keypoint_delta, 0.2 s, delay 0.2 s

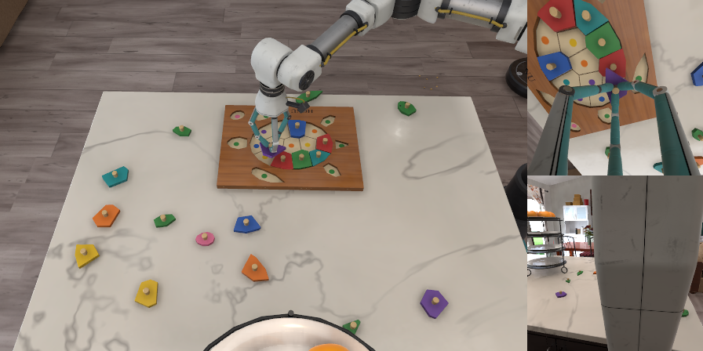R 16 936 805, 0 100 0, -76 0 -65, 9, tips 0 -10 198, 10 6 199, -9 5 198. Base. Camera 1013, 0 80 60, 100 0 0

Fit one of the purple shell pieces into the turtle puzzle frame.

R488505581482501501521501498t500513496i480488491m518490492 B500500500
